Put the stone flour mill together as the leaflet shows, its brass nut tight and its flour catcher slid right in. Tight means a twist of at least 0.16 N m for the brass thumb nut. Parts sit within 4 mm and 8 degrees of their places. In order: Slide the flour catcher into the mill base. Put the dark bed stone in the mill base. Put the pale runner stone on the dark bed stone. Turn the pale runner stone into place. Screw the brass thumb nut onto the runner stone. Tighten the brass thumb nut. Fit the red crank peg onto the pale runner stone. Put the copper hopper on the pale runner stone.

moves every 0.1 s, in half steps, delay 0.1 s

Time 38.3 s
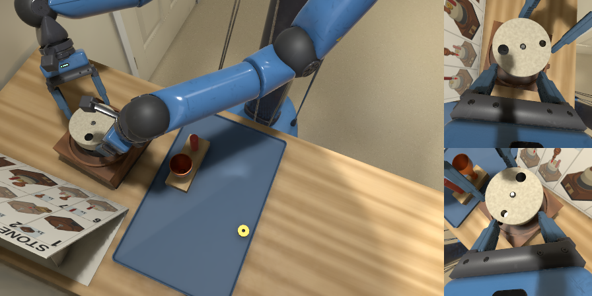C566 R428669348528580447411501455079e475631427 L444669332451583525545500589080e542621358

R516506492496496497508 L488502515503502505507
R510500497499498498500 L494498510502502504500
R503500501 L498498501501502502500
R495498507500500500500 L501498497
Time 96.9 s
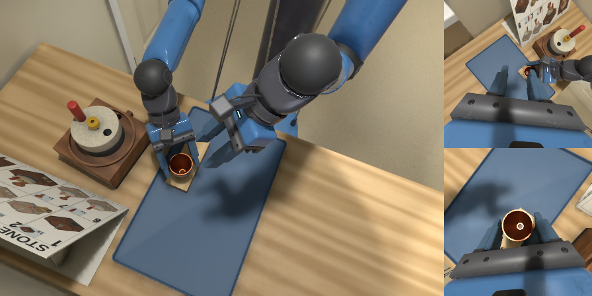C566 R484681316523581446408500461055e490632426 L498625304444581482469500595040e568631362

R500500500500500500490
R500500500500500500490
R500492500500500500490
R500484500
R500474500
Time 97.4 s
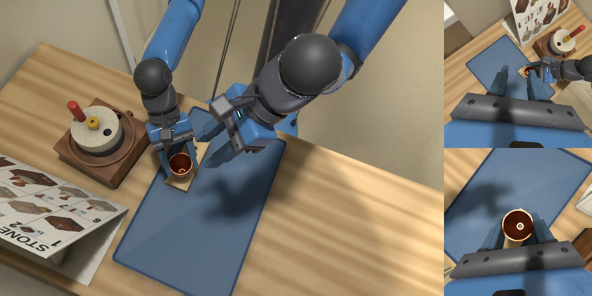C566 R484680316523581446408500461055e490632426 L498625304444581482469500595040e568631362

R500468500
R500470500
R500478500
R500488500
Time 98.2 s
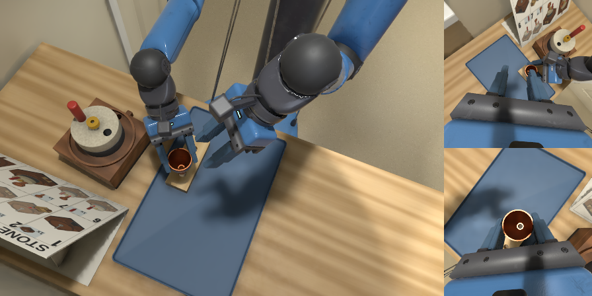C566 R483672317523581445408500462055e489632426 L498625304444581482469500595040e568631362

R458450515500514500500
R441434522500520500500
R419424527500528500500
R404422532501534502500
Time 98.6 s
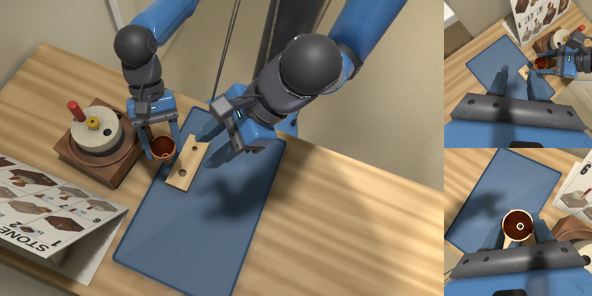C566 R473661320516580443404500473055e489633427 L498625304444581482469500595040e568631362

R396434534501536502500
R393450536500538500500
R404472532500534500500
R424492527501526502500
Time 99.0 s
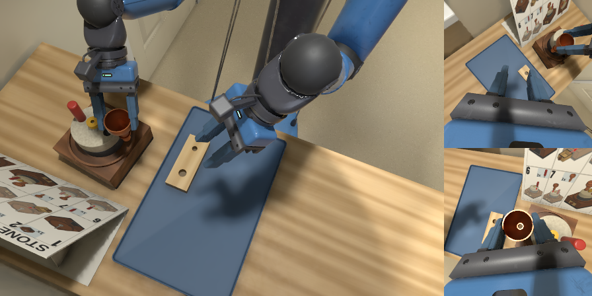C566 R448647329499580441400500503055e485632427 L498625304444581482469500595040e568631362

R450504517501518502500
R475508509501510502500
R490506503
R498502501500502500500
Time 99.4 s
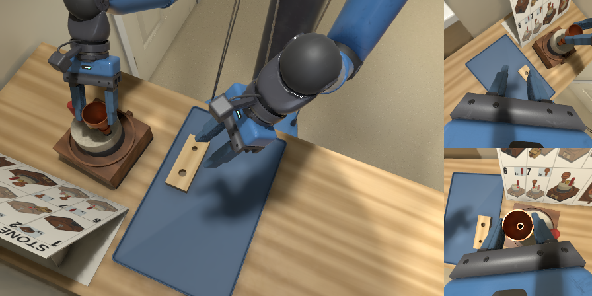C566 R441649331493581442401500512055e484632428 L498625304444581482469500595040e568631362

hold
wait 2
R503500501
R504504500498498501500
R503508501
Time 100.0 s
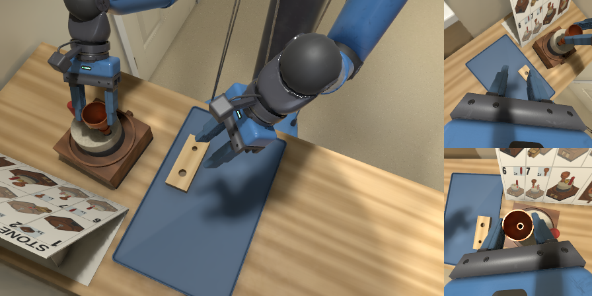C566 R441649331492581442401500512055e485632428 L498625304444581482469500595040e568631362

R500510500
R500510500
R501512502
R501512502
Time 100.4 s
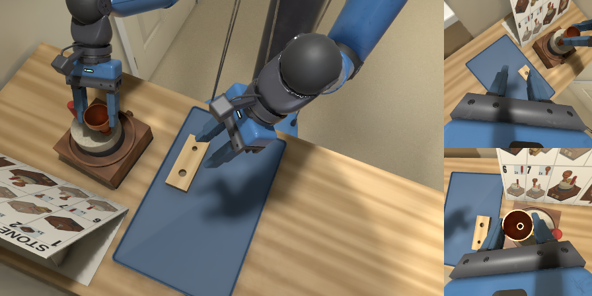C566 R441651331493580441401499512055e486633429 L498625304444581482469500595040e568631362

R500510500
R500508500
R501510502
R501510502500500500517
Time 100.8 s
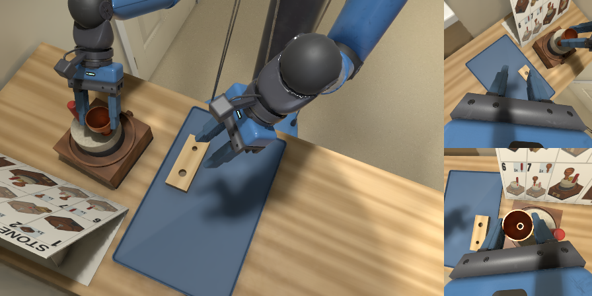C566 R441654331493580441401499512055e486633430 L498625304444581482469500595040e568631362

R500508500
hold
hold
hold
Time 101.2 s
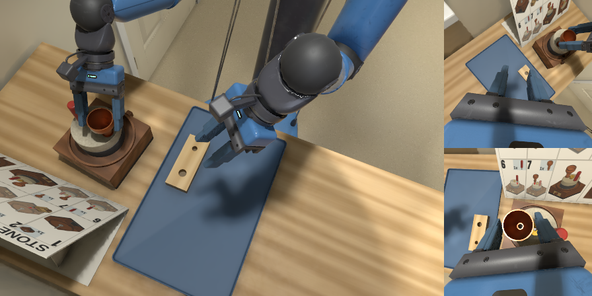C566 R441655331493580441401499512072e486633430 L498625304444581482469500595040e568631362

hold
R501492502
R501482506
R500466513
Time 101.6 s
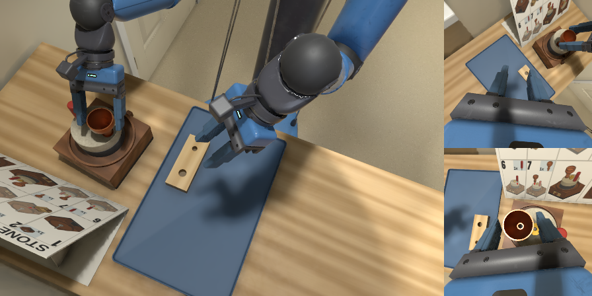C566 R441653332493580441401499512072e486633430 L498625304444581482469500595040e568631362

R502454521
R505438531
R506426542
R505428545
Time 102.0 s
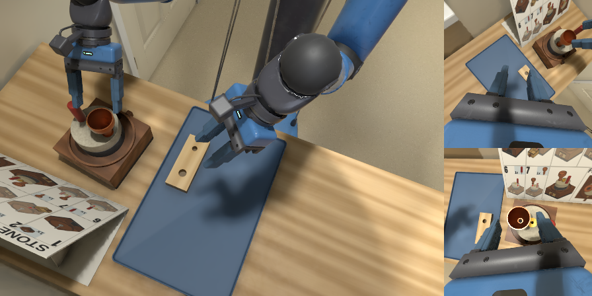C566 R442642337492580441401499512072e486633430 L498625304444581482469500595040e568631362

R504438543
R503454532
R502470521
R501486511
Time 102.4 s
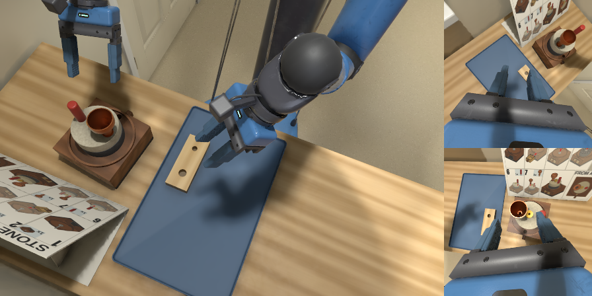C566 R443630345492580441401499512072e485633430 L498625304444581482469500595040e568631362

hold
hold
hold
hold
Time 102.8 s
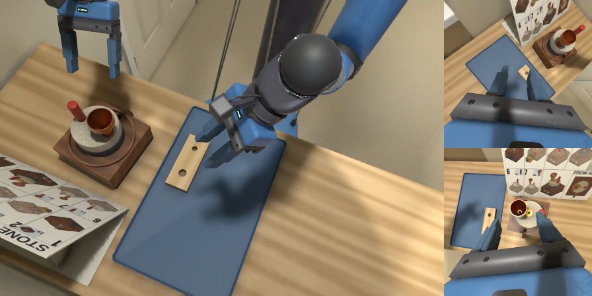C566 R443629346493580441401499512072e485633430 L498625304444581482469500595040e568631362

hold
R500498500
hold
hold
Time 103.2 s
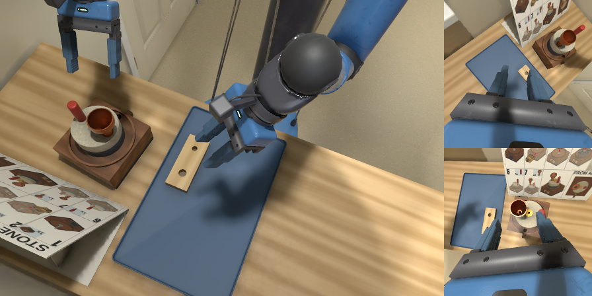C566 R443629346493580441401499512072e485633430 L498625304444581482469500595040e568631362

done
